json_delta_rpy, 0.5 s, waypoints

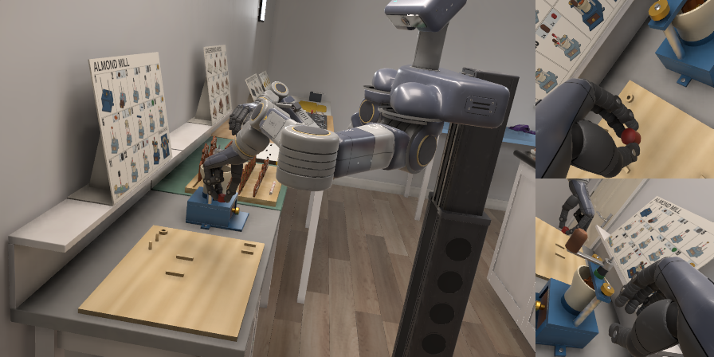R 471 -282 217, 22 48 -85, 31 79 53, 20, tips 15 30 124, 21 64 125, 4 64 125, -12 65 122, -28 67 109. L 456 97 151, -1 0 -100, -91 42 1, 11, tips 15 -32 124, 25 -58 126, 6 -59 125, -10 -43 56, -22 -42 51. Base. Camera 272 1210 549, 7 -95 -29, -99 -11 13

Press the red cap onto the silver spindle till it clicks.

{"right": {"position": {"x": 0.0, "y": -0.5, "z": -0.2}, "grip": 0.21, "thumb": {"thumb_x": 0.1, "thumb_y": -0.3, "thumb_z": 0.1}, "index": {"index_x": 0.0, "index_y": -0.1, "index_z": -0.7}, "middle": {"middle_x": 0.0, "middle_y": 0.8, "middle_z": -0.7}, "ring": {"ring_x": 0.0, "ring_y": -0.1, "ring_z": 0.0}, "little": {"little_x": 0.0, "little_y": 0.5, "little_z": -0.2}}, "left": {"position": {"x": 26.5, "y": -99.1, "z": 61.8}, "rotation": {"roll": -0.1, "pitch": -0.2, "yaw": 0.0}, "grip": 0.00, "thumb": {"thumb_x": 3.0, "thumb_y": -19.0, "thumb_z": -6.0}, "index": {"index_x": -3.9, "index_y": 13.1, "index_z": -5.0}, "middle": {"middle_x": -0.3, "middle_y": 7.1, "middle_z": -3.0}, "ring": {"ring_x": -0.1, "ring_y": -0.2, "ring_z": -0.1}, "little": {"little_x": 0.3, "little_y": 0.0, "little_z": 0.0}}, "base": {"forward": 0.0, "left": -0.1, "turn_left": 0.0}}
